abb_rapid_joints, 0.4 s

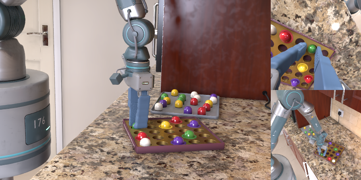R joints -1 33 126 0 21 -35, 457 11 27, -1 0 -100, -59 81 1, 29. Torso joints 285. Camera 727 -976 361, -26 94 -23, 96 27 2
MoveAbsJ [-1.5,33.4,125.8,0.0,21.3,-34.8], vmax, fine, tool0;
g_MoveTo 29.3;
Set_torso [284.6];

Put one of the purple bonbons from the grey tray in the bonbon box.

MoveAbsJ [-1.4,33.4,126.2,0.1,21.0,-35.0], vmax, fine, tool0;
g_MoveTo 29.9;
